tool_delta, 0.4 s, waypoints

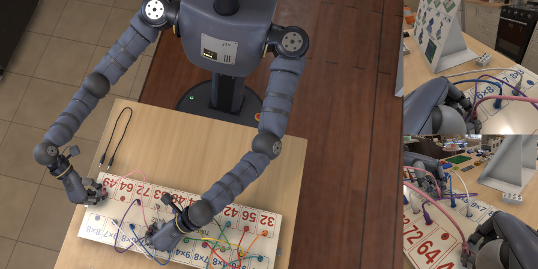R -340 1238 291, 58 81 8, 14 -1 -99, 0, tips 16 37 124, 18 57 126, 7 43 72, -10 40 64, -21 39 58. L -178 1234 170, -51 81 29, 50 1 87, 1, tips 16 -34 124, 16 -56 125, 7 -44 73, -10 -41 63, -21 -39 59. Base. Camera 1291, -1 93 37, 100 1 0

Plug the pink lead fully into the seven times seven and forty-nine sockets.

R491500512501500500501t503528487i504472485m500500496r500500496l501500497 L490501515500501499499t503470487i506530485m500500496r500499496l501499496 B500500500
